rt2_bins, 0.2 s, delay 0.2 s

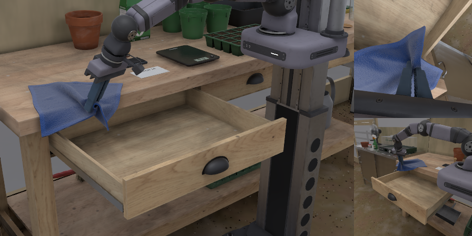R 707 -129 905, 23 -38 -90, 93 36 8, 6. Camera 1342 1077 1473, -57 -71 -41, -78 62 1

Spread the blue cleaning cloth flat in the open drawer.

0 108 153 114 139 134 132 245
